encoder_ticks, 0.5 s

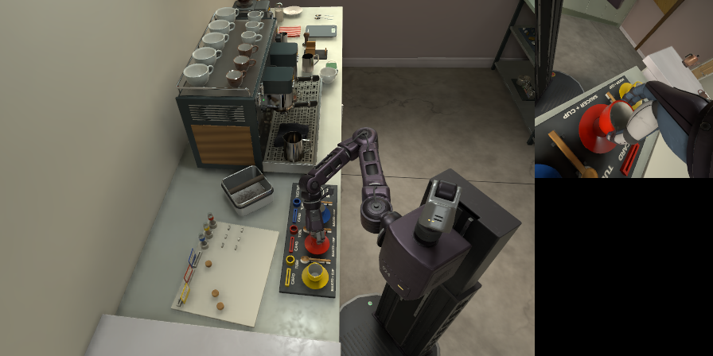R joints 81 128 -93 139 121 -61 -70, 183 -308 56, 0 0 -100, 37 93 0, 48, tips 13 9 105, 21 69 105, 6 69 105, -9 36 47, -18 35 43. Torso joints 641. Base. Camera 633 297 1208, -27 -61 -74, -87 48 -8
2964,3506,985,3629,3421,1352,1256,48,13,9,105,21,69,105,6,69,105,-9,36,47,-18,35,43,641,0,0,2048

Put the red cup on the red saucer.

2961,3506,982,3630,3420,1352,1253,33,14,28,103,20,61,105,5,57,102,-9,36,47,-17,34,43,641,0,0,2048
